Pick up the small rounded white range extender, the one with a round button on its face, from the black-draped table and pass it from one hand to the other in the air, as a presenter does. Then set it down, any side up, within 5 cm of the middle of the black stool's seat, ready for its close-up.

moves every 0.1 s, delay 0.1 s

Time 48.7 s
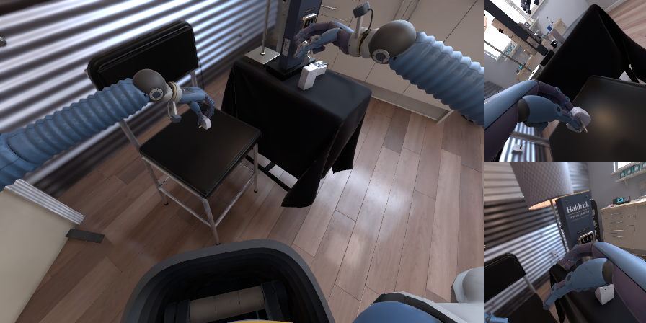C555 R542572407415549520517490598071t515498642i524584642m506585642r491532570e674577294 L464634393512598517424520438019t516473645i523438642m506440642r490464558e346600292

L495519498
L497511499
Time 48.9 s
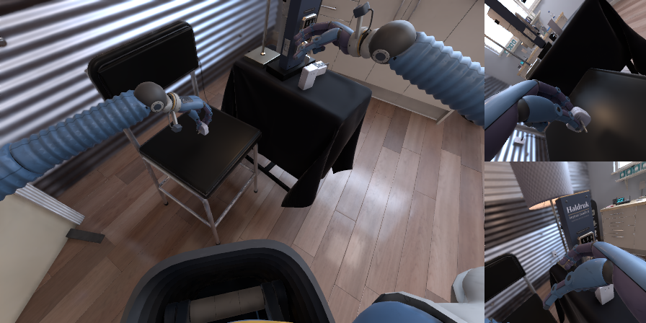C555 R542572407415549520517490598071t515498642i524584642m506585642r491532570e674577294 L461641393511598519426520436019t516473645i524438642m506440642r490464558e345603289

hold
hold
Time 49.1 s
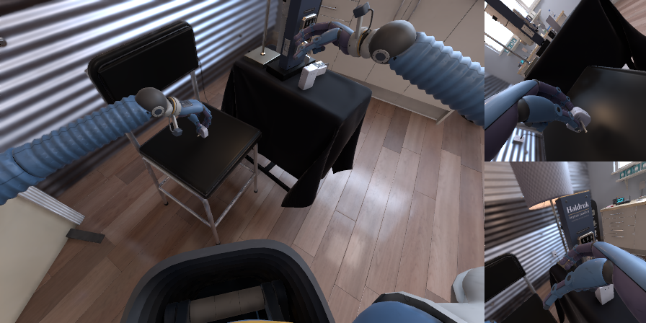C555 R542572407415549520517490598071t515498642i524584642m506585642r491532570e674577294 L461644393511598519427520435019t515473645i524438643m506440643r490464558e346605288

L500498499
hold
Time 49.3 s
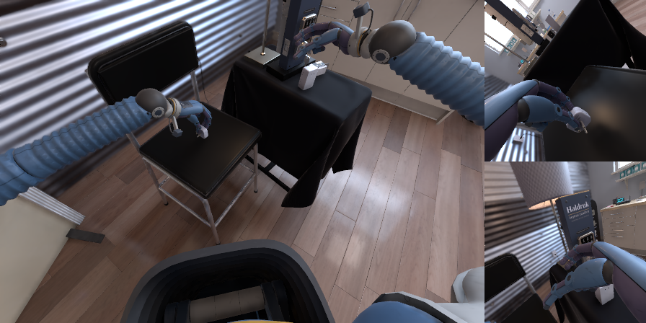C555 R542572407415549520517490598071t515498642i524584642m506585642r491532570e674577294 L461645393511598519427520435019t515473645i524438643m506440643r490464558e345605288

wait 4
L500498500
hold
hold
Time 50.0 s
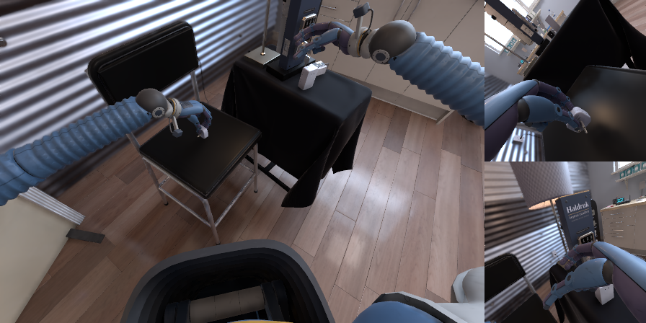C555 R542572407415549520517490598071t515498642i524584642m506585642r491532570e674577294 L461645393511598519427520435019t515473645i524438643m506440643r490464558e346605288

hold
L499500499
L499503499
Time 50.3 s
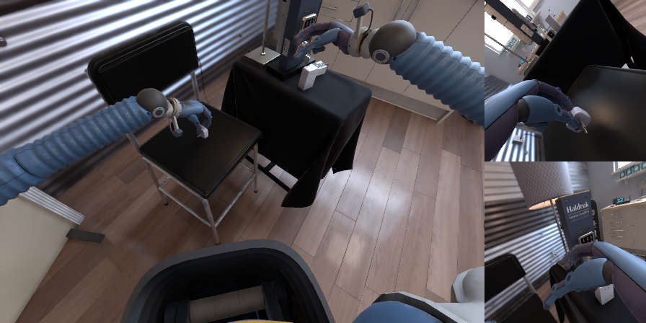C555 R542572407415549520517490598071t515498642i524584642m506585642r491532570e674577294 L461645393511598519427520435019t515473645i524438643m506440643r490464558e346605288

L499507498501500499500
L500509498502500499500
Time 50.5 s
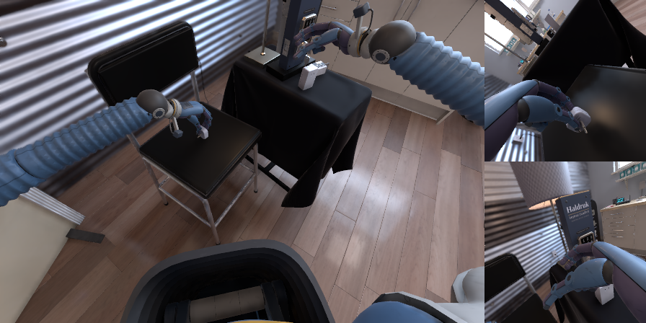C555 R542572407415549520517490598071t515498642i524584642m506585642r491532570e674577294 L461646393511598519427521435019t515473645i524438643m506440643r490464558e346605288

L499510499502500499500
L499509499
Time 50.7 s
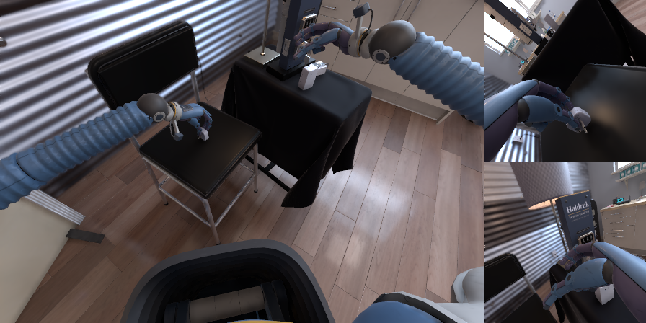C555 R542572407415549520517490598071t515498642i524584642m506585642r491532570e674577294 L461648393512597520427522436019t515473645i524438643m506440643r490464558e346607286

L499507499501500499500
L500505499
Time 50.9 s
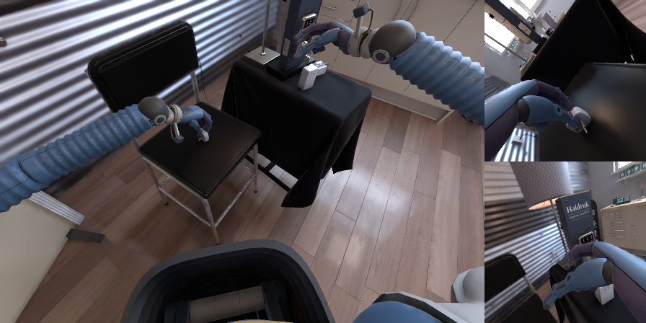C555 R542572407415549520517490598071t515498642i524584642m506585642r491532570e674577294 L461651393512597521427523436019t515473645i524438643m506440643r490464558e346608286

L500505499
Lt503477498
